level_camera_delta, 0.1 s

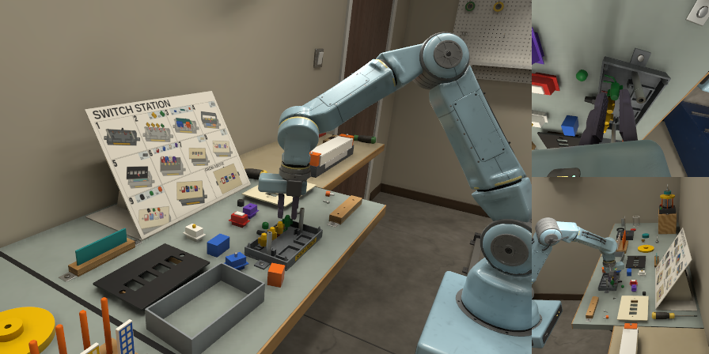R 78 384 816, 0 100 0, 100 0 -7, 18. Camera 437, 2 34 94, 100 -5 0

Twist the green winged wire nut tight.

R500500504500447500500
